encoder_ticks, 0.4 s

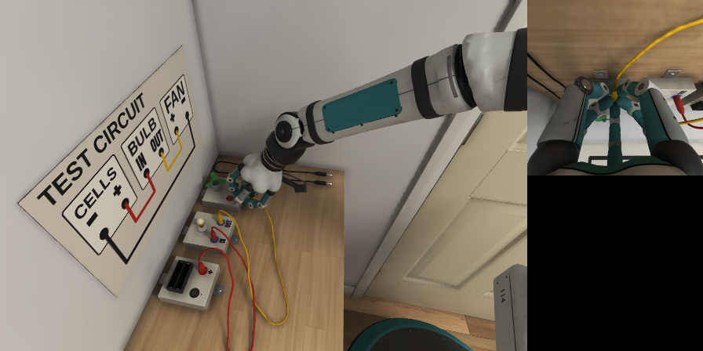R joints 9 31 98 26 28 -82, 725 -47 910, 46 14 -88, 52 76 39, 15, tips 0 -19 145, 16 -5 144, 6 8 141, -11 14 144, -10 -3 140. Torso joints 602. Camera 464 326 1452, 33 -61 -72, -88 -47 -1
2146,2396,3162,2349,2361,1119,15,0,-19,145,16,-5,144,6,8,141,-11,14,144,-10,-3,140,602

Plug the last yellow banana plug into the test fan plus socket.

2148,2412,3171,2394,2334,1072,22,1,-19,145,17,-8,145,10,14,145,-12,16,144,-19,-6,145,602
